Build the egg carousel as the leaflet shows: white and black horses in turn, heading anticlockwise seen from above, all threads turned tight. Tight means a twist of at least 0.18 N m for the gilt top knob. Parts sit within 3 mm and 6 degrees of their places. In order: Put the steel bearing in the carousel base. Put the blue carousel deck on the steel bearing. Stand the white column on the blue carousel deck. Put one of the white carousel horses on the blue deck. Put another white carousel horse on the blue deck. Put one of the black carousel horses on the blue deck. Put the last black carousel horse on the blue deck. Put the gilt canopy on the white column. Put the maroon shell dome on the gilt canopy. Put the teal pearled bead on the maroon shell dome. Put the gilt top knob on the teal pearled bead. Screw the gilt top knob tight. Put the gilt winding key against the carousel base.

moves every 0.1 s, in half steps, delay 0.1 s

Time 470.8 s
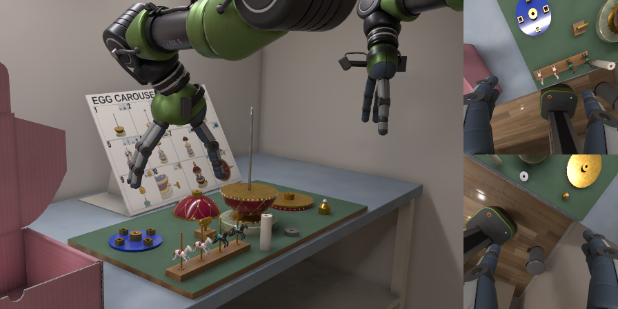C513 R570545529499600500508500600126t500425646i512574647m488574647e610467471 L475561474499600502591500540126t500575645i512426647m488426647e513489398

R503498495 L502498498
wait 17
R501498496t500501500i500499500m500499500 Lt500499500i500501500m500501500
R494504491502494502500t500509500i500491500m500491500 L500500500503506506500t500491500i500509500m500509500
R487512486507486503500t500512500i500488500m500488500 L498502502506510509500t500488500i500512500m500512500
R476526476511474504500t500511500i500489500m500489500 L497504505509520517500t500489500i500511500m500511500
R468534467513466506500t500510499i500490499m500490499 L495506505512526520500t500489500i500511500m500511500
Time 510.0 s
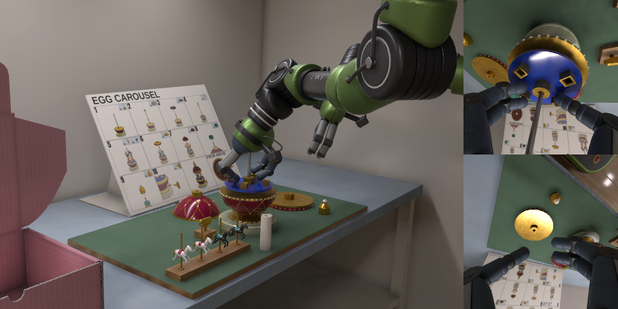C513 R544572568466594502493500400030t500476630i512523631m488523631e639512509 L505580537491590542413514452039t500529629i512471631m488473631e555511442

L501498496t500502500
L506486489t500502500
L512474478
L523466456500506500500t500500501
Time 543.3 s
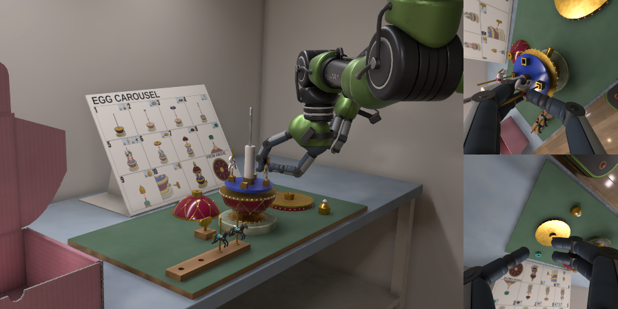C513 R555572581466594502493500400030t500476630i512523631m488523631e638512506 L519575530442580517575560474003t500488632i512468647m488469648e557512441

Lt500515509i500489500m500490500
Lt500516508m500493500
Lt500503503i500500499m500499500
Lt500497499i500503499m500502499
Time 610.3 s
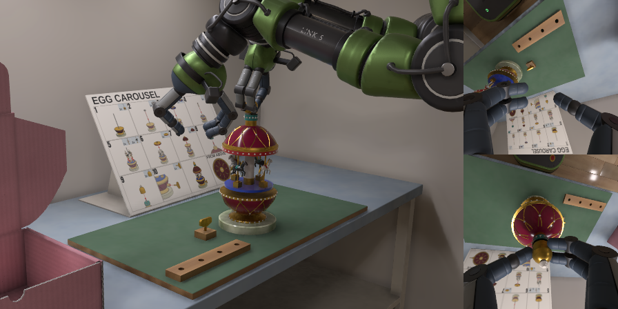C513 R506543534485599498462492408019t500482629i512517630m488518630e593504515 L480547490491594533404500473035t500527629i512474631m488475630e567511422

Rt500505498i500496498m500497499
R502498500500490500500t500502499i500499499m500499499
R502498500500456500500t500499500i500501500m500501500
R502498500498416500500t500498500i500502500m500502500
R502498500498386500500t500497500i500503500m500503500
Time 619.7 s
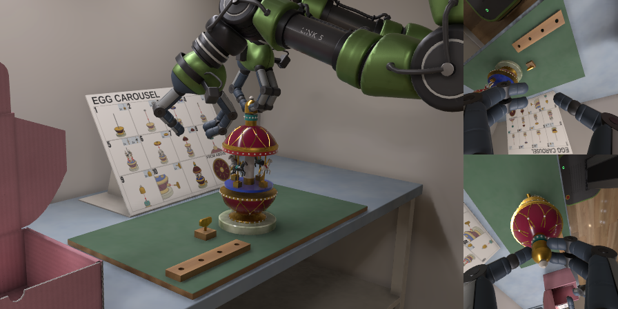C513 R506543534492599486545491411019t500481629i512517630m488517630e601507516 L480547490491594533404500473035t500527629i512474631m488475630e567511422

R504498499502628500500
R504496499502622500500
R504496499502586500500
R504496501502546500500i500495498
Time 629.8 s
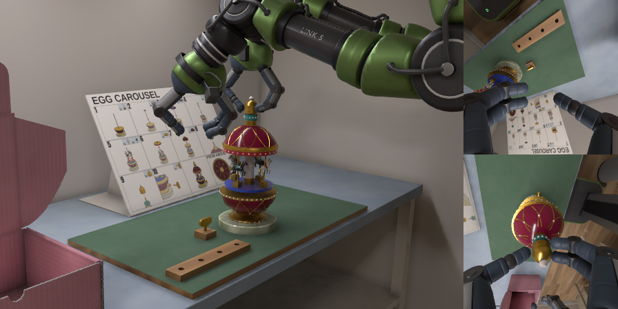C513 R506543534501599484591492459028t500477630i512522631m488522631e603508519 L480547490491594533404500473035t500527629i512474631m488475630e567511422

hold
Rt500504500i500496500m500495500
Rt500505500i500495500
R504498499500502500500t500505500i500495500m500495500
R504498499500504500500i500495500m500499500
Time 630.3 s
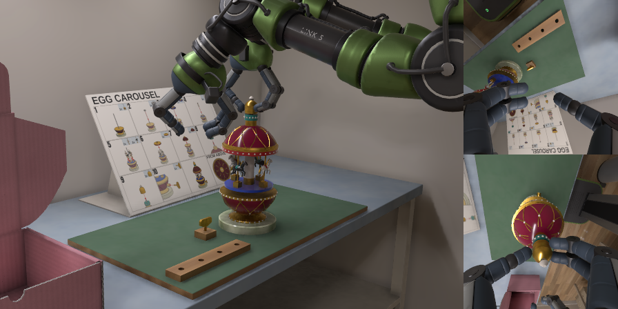C513 R506543534502599484591492459021t500481630i512519631m488519631e603508519 L480547490491594533404500473035t500527629i512474631m488475630e567511422

R504500499500510500500t500502499i500498499m500498499
R504500499500544500500t500505497i500497498m500496498
R504500499500584500500
R504498499500612500500
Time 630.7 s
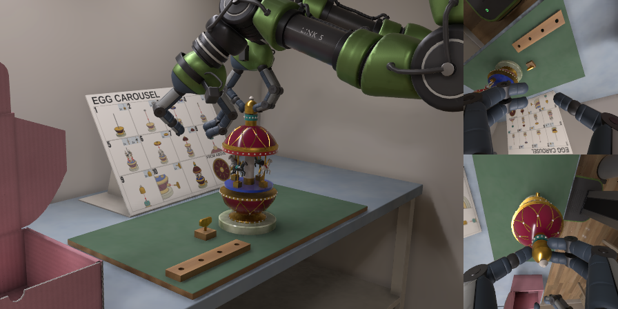C513 R506543534501599484587492451020t500481630i512517631m488518631e603508518 L480547490491594533404500473035t500527629i512474631m488475630e567511422

R504498499502624500500t500506497i500497498m500495498
R502498500502628500500i500496498
R502498500502628500500t500507496
R502498500502628500500m500495497
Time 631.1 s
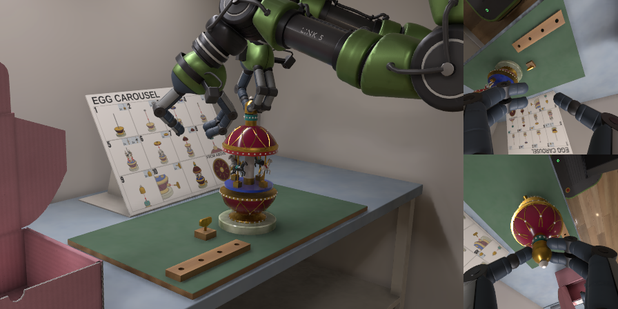C513 R506543534489599488527491404019t500482629i512517630m488517631e600507516 L480547490491594533404500473035t500527629i512474631m488475630e567511422

R502498500502622500500i500495498
R502498500502586500500
R502496500502546500500t500507497m500495498
hold
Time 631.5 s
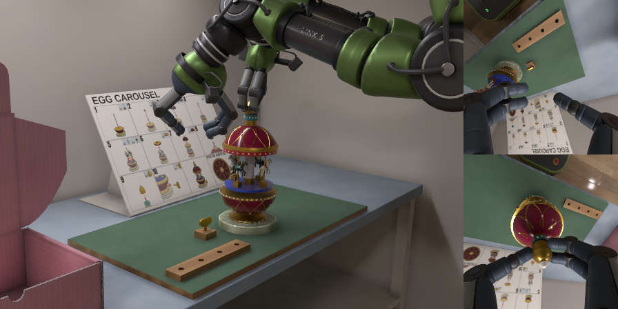C513 R506543534484599497466492406018t500482629i512517630m488517630e593504515 L480547490491594533404500473035t500527629i512474631m488475630e567511422

hold
hold
Rt500505498i500496499m500496499
Rt500502499i500498499m500498499
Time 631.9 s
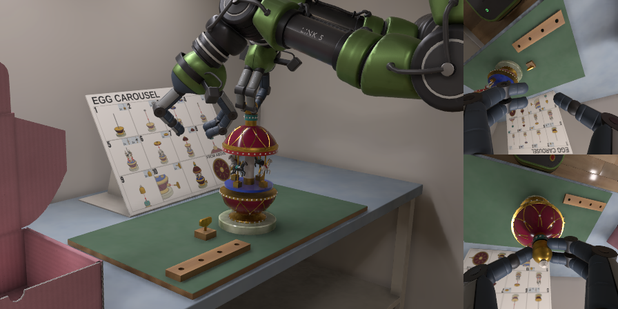C513 R506543534484599498462492408019t500482629i512517631m488518631e593504515 L480547490491594533404500473035t500527629i512474631m488475630e567511422

R502498500500498500500t500500499i500499500m500499500
R502498500500476500500t500499500i500502500m500501500
R500498500500436500500t500498500i500503500m500503500
R502500500500400500500t500497500i500504500m500504500
R502500500500380500500
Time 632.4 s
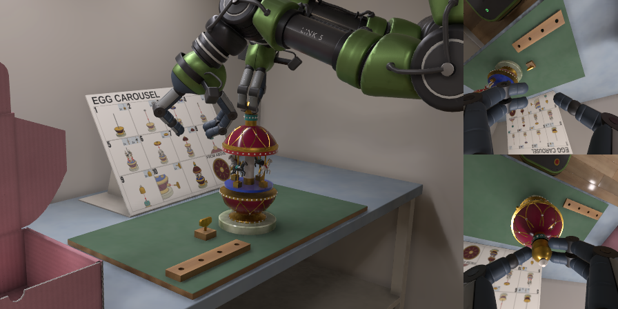C513 R506543534485599494483492402023t500479629i512519631m488519631e595505515 L480547490491594533404500473035t500527629i512474631m488475630e567511422

R504500499500372500500
R502498500500372502500
R500498502500372502500
R500498502500372502500
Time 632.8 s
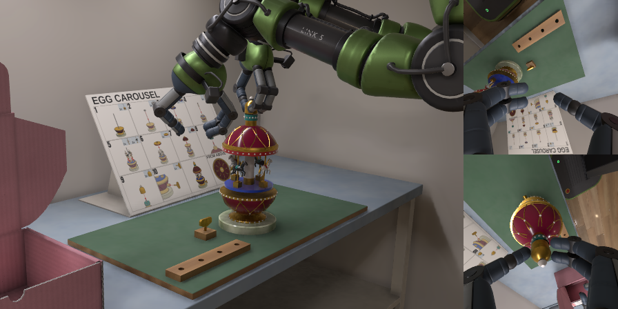C513 R506543534495599485562491422027t500477629i512522631m488522631e603507517 L480547490491594533404500473035t500527629i512474631m488475630e567511422

R500498502501394504500
R500498500501434504500
R502498500
hold
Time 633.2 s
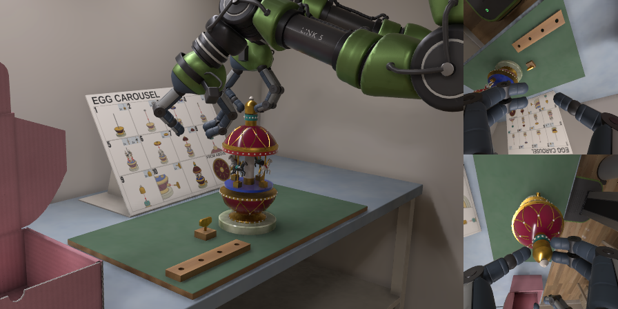C513 R506543534502599484591492459027t500477629i512522631m488522631e603508519 L480547490491594533404500473035t500527629i512474631m488475630e567511422

hold
hold
R502498500500502500500t500504500i500495499m500495499
Rt500505500m500494499
R502498500500504500500t500505500i500495500
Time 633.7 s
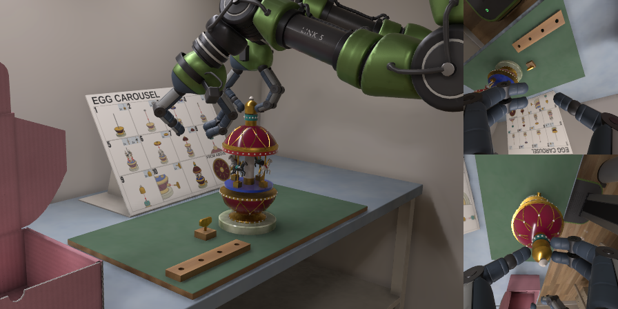C513 R506543534501599484591492459024t500479629i512520631m488520631e603508519 L480547490491594533404500473035t500527629i512474631m488475630e567511422

R504500499500510500500t500500501i500500501m500495500
R504500499500544500500t500502498i500499499m500499499
R504500499500584500500t500505497i500497498m500497498
R504500501500612500500t500507496i500496498m500497498
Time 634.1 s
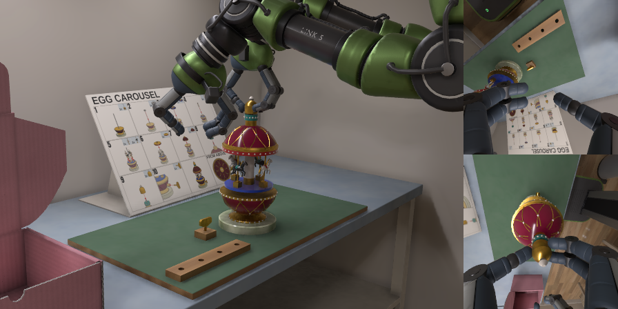C513 R506543534499599484584492446020t500481630i512518631m488517631e604508518 L480547490491594533404500473035t500527629i512474631m488475630e567511422

R504498501500624500500t500505497i500497499
R504498501502628500500t500506497
R504498499502628500500i500496499m500496498
R504498499502628500500t500506497
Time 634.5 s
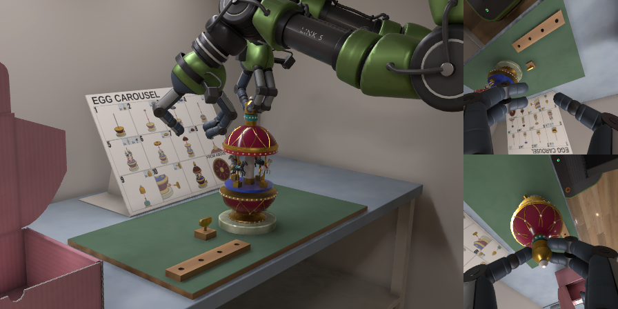C513 R506543534490599487536491407019t500481629i512517630m488517630e601507516 L480547490491594533404500473035t500527629i512474631m488475630e567511422

R504496499502622500500t500507497m500495498
R504496499502586500500i500496498
R504496499502546500500
hold
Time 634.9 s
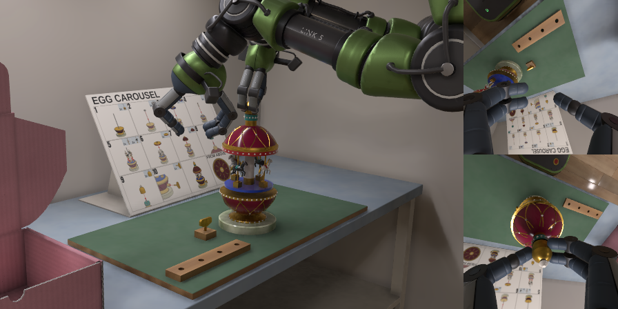C513 R506543534484599497466492406018t500482629i512518631m488517630e593504515 L480547490491594533404500473035t500527629i512474631m488475630e567511422

hold
hold
hold
Rt500503498i500498499m500498499
R502498500500490500500t500499500i500499500m500499500
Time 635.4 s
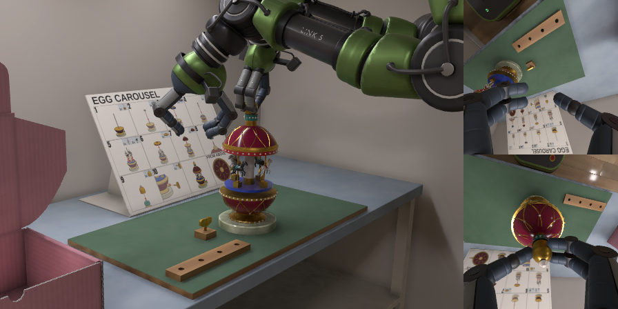C513 R506543534485599498462492408018t500482629i512518631m488517630e593504515 L480547490491594533404500473035t500527629i512474631m488475630e568511422

R502498500500456500500t500498500i500502500m500501500
R502498500500416500500t500497500i500503500m500503500
R502498500500388502500i500504500m500504500
R502498502500376502500t500498500
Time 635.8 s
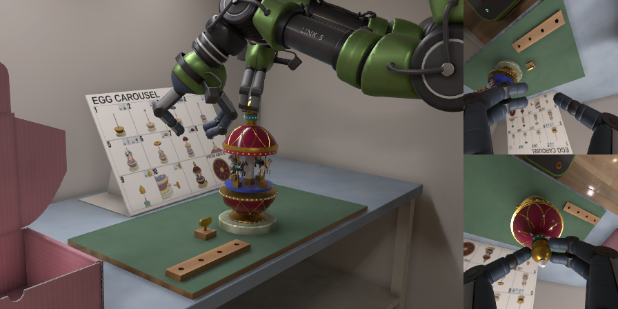C513 R506543534487599491500491400024t500478629i512520631m488520631e597506515 L480547490491594533404500474035t500527629i512474631m488475630e568511422

R500498502500372502500
R500498502500372502500
R500498500500372502500m500501500
R502498500500378502500
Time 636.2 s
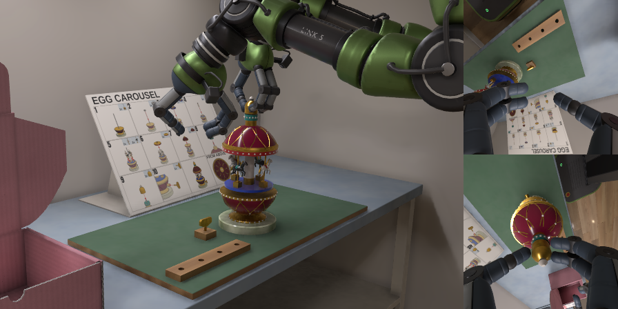C513 R506543534495599485562491422027t500477629i512522631m488521631e602507517 L480547490491594533404500473035t500527629i512474631m488475630e567511422

R500498500501414504500
R502498500501454504500
R502498500500484502500
hold
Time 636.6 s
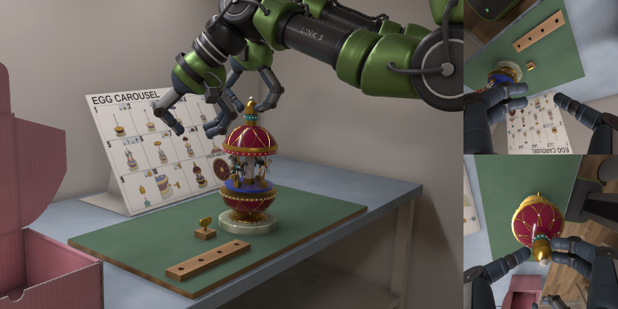C513 R506543534501599484591492459028t500477629i512522631m488522631e603508519 L480547490491594533404500473035t500527629i512474631m488475630e567511422

hold
hold
R502500500500502500500t500505500i500495500m500495500
hold
R504498499500504500500t500505500i500495500m500495500
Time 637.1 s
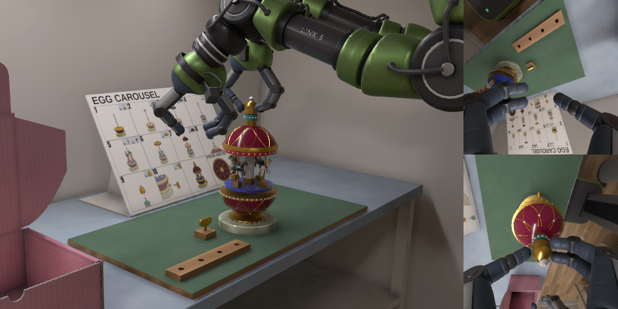C513 R506543534501599484591492459023t500480629i512520631m488520631e603508519 L480547490491594533404500473035t500527629i512474631m488475630e567511422

R504498499500510500500t500500501i500499500m500498500
R504498499500544500500t500502499i500498499m500498499
R504500499500584500500t500505497i500496498m500497498
R504500501500612500500t500508495i500495497m500495497
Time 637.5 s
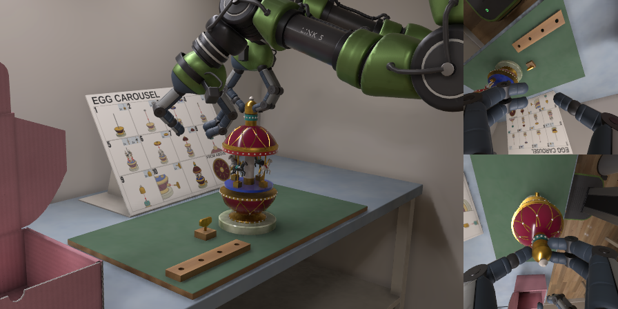C513 R506543534498599484579491440020t500481630i512518631m488518631e604508518 L480547490491594533404500473035t500527629i512474631m488475630e567511422

R504498501500624500500
R504498499502628500500i500495498m500495498
R504498499502628500500
R504498499502628500500t500507497
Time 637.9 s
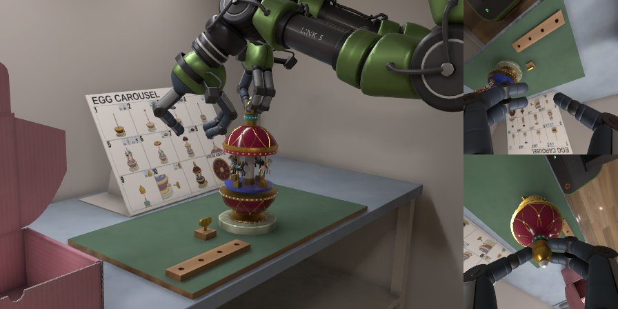C513 R506544534489599488527491404019t500482629i512518630m488517630e601507516 L480547490491594533404500473035t500527629i512474631m488475630e567511422

R504496499502622500500
R504496499502586500500
R502496500502546500500
hold
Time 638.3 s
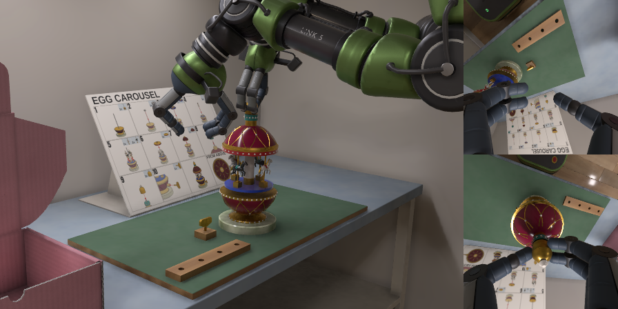C513 R506543534484599498464492407019t500482629i512518631m488517630e593504515 L480547490491594533404500473035t500527629i512474631m488475630e567511422

hold
hold
hold
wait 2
R502496500
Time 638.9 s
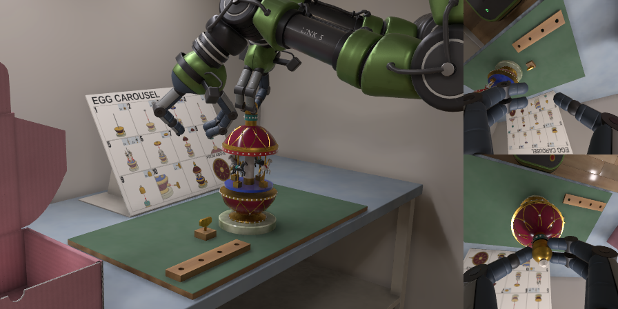C513 R506543534484599498462492408019t500482629i512518631m488517630e593504515 L480547490491594533404500473035t500527629i512474631m488475630e567511422

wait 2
Rt500503498i500497498m500498499
R502496500500492500500t500499500i500499500m500499500
R502496500500456500500t500498500i500502500m500501500
R502496500500416500500t500497500i500503500m500503500
R502498500500386500500t500497500i500504500m500504500
R502498500500376500500
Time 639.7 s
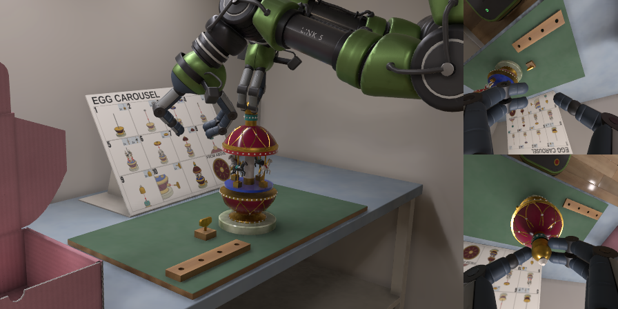C513 R506543534485599494483492402022t500479629i512519631m488518631e595505515 L480547490491594533404500473035t500527629i512474631m488475630e567511422

R502500500500372502500
R502500500500372502500
R502498500500372502500
R500498502500380502500
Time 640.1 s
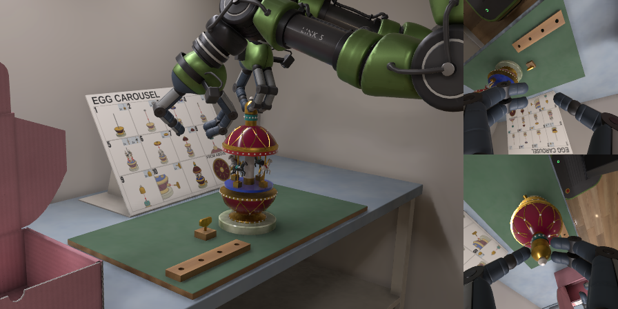C513 R506543533495599484562491422027t500477629i512522631m488521631e603507517 L480547490491594533404500473035t500527629i512474631m488475630e567511422

R500496502501414504500
R500498502501454504500
R502498500
hold
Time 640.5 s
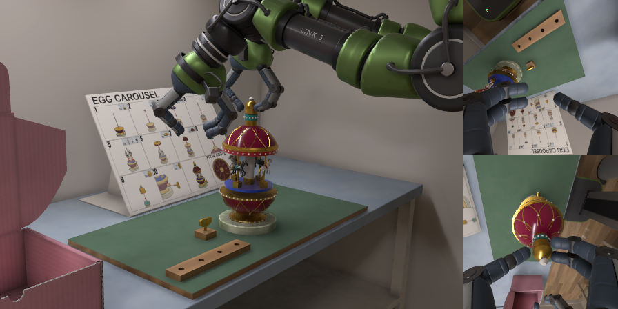C513 R506543534502599484591492458028t500477629i512522631m488522631e603508519 L480547490491594533404500473035t500527629i512474631m488475630e567511422

hold
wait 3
R504500499
R504502499
hold
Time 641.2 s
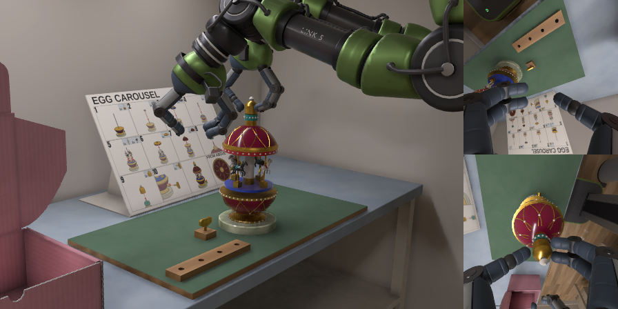C513 R506543534501599484591492459028t500477629i512522631m488522631e603508519 L480547490491594533404500473035t500527629i512474631m488475630e567511422

hold
hold
R502498500t500504500i500495500m500496500
R502498500500502500500t500505500m500495500
R502498500500504500500t500505500i500494499m500495500
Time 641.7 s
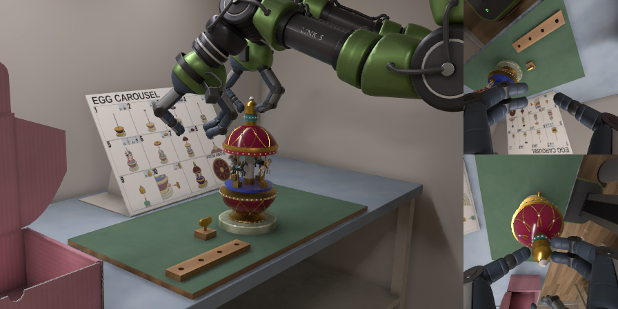C513 R506543534501599484591492459024t500479629i512520631m488520631e603508519 L480547490491594533404500473035t500527629i512474631m488475630e567511422

R502498500500510500500t500500501i500494499m500495499
R504498499500544500500t500501499i500498499m500498499
R504498499500584500500t500504497i500497498m500497498
R502500502500612500500t500508495i500496497m500496497
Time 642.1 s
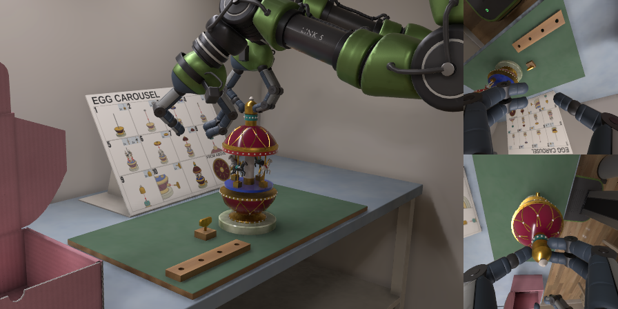C513 R506543534499599484584492446020t500480630i512517631m488517631e604508518 L480547490491594533404500473035t500527629i512474631m488475630e567511422

R502498502500624500500
R504498501502628500500i500495498m500496498
R504498499502628500500t500507497
R504496499502628500500
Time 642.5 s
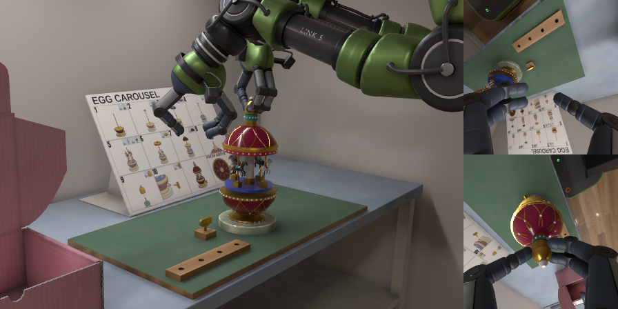C513 R506544534491599487536491407019t500481629i512517630m488517630e601507516 L480547490491594533404500473035t500527629i512474631m488475630e567511422

R504496499502620500500
R504496499502586500500
R504496499502546500500
hold
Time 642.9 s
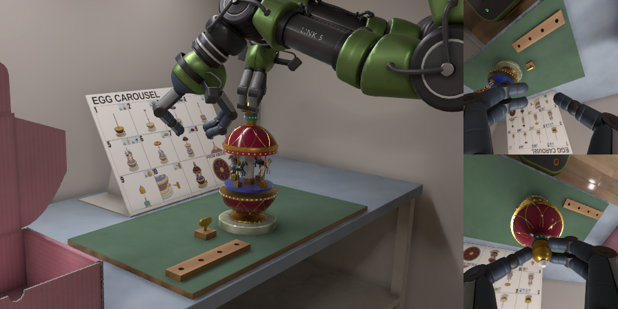C513 R506543534485599497466492406019t500481629i512518631m488517630e593504515 L480547490491594533404500473035t500527629i512474631m488475630e567511422

hold
hold
hold
R502498500t500503498i500497499m500498499
R502498500500490500500t500499500i500499500m500499500
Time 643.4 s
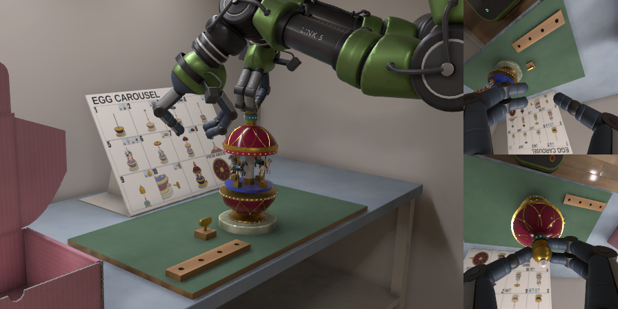C513 R506543534485599498462492408019t500481629i512518631m488517630e593504515 L480547490491594533404500473035t500527629i512474631m488475630e568511422

R502498500500456502500t500498500i500502500m500502500
R502498500500416502500t500497500i500503500m500503500
R502498502500388500500i500504500m500503500
R502498502500376500500
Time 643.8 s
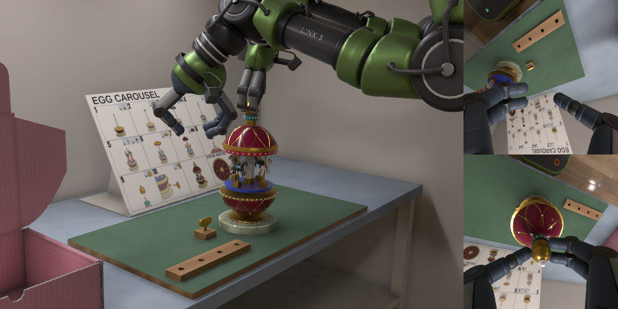C513 R506543534486599493491492401024t500478629i512519631m488519630e597506515 L480547490491594533404500473035t500527629i512474631m488475630e567511422

R502498502500372502500i500502500m500502500
R502500500500372502500
R500498500500372502500
R500498500500378502500
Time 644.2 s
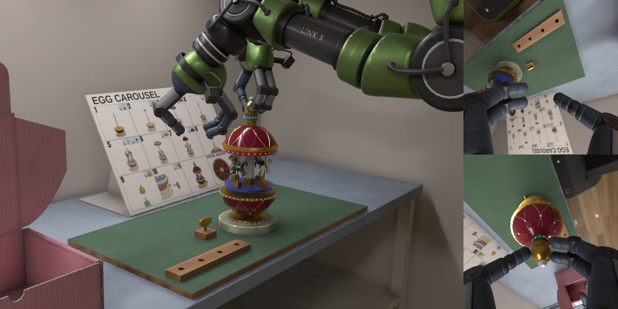C513 R506544534495599485562491422027t500477629i512522631m488521631e603508517 L480547490491594533404500473035t500527629i512474631m488475630e567511422

R500496502501414504500
R500498502501454504500
R502498500
hold
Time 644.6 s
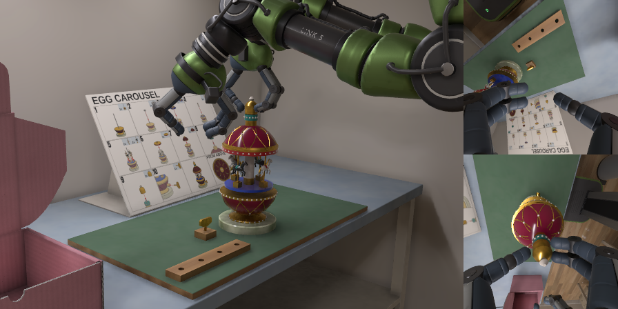C513 R506543534502599484591492458027t500477629i512522631m488522631e603508519 L480547490491594533404500473035t500527629i512474631m488475630e567511422

hold
hold
R502498500500502500500t500504500i500494499m500495500
hold
R502500500500504500500t500504501i500495500m500495500
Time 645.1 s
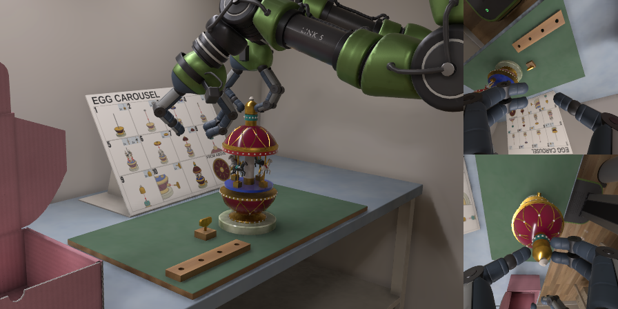C513 R506543534501599484591492459026t500478629i512521631m488521631e603508519 L480547490491594533404500473035t500527629i512474631m488475630e567511422

R504500499500510500500t500500501i500499500m500499500
R504500499500544500500t500502499i500498499m500498499
R504500499500584500500t500505497i500496498m500496498
R504500499500612500500t500507495i500495497m500495497
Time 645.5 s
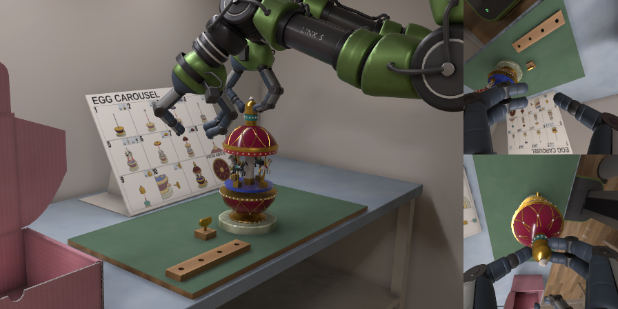C513 R506543534499599484584492446020t500480630i512518631m488518631e604508518 L480547490491594533404500473035t500527629i512474631m488475630e567511422

R502498502500624500500i500496498m500496498
R502498502502628500500t500507496i500495498m500495498
R504496499502628500500t500507497
R504496499502628500500
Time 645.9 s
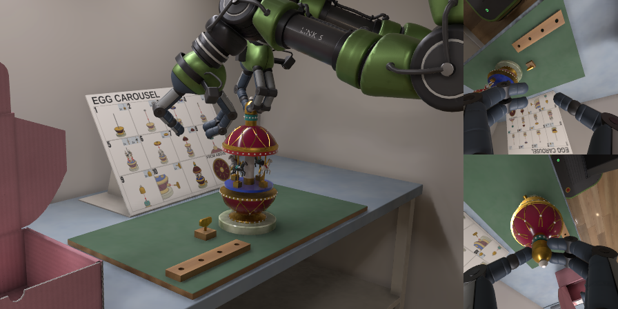C513 R506544534490599488527491404018t500482628i512517630m488517630e600507516 L480547490491594533404500473035t500527629i512474631m488475630e567511422

R504496499502620500500
R504496501502586500500
R502496502502546500500
hold
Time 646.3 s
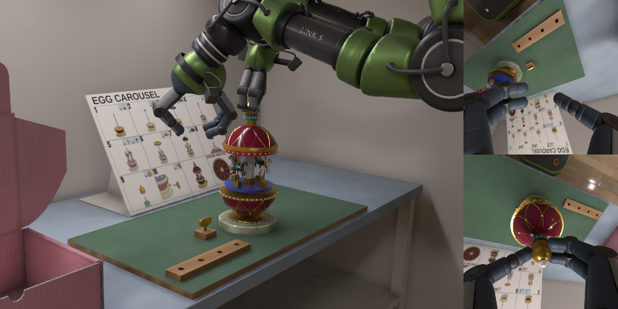C513 R506544534485599496469492405018t500482629i512517630m488517630e594504515 L480547490491594533404500473035t500527629i512474631m488475630e567511422

hold
hold
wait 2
Rt500505498i500496499m500497499
R502498500500492502500t500502499i500498499m500499499
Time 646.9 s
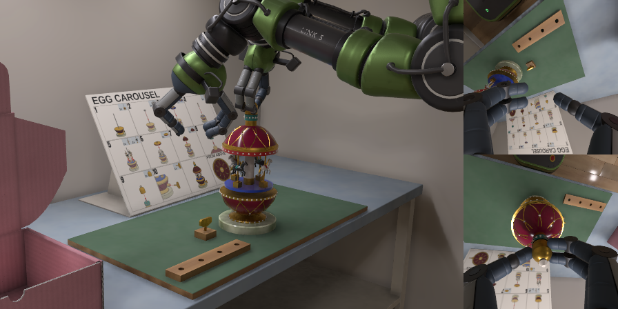C513 R506543534485599498462492408018t500482629i512517630m488517630e593504515 L480547490491594533404500473035t500527629i512474631m488475630e567511422

R502498500500456502500t500499500i500501500m500501500
R502498500500416500500t500498500i500502500m500502500
R502498500500386500500t500497500i500504500m500503500
R502498500500374500500m500503500
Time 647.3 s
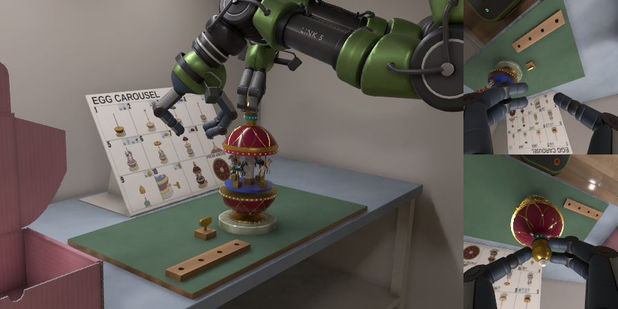C513 R506543534486599493491492401022t500479629i512519631m488518631e597506515 L480547490491594533404500474035t500527629i512474631m488475630e567511422

R502498500500372502500
R502498500500372502500t500499500m500502500
R502500500500372502500
R500498500500380502500
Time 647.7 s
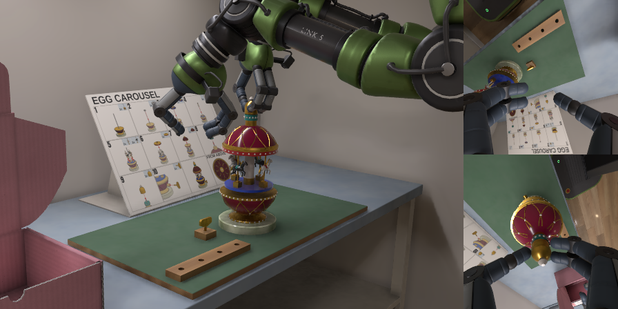C513 R506543534495599485562491422027t500478629i512522631m488521631e603508517 L480547490491594533404500473035t500527629i512474631m488475630e567511422

R500498502501414504500
hold
R502498500500484502500
hold
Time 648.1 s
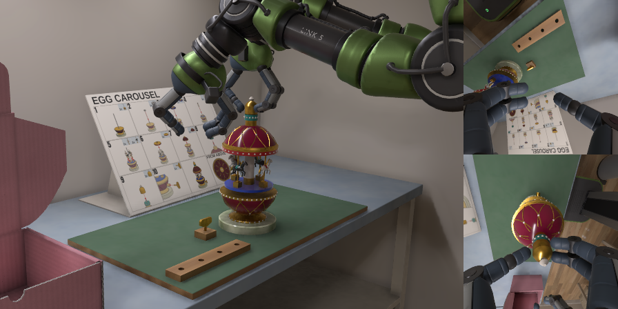C513 R506543534501599484591492458027t500478629i512522631m488522631e603508519 L480547490491594533404500473035t500527629i512474631m488475630e567511422

hold
Rt500499500
Rt500505500i500495500m500495500
R504500499500502500500t500505500
Ri500495500m500495500
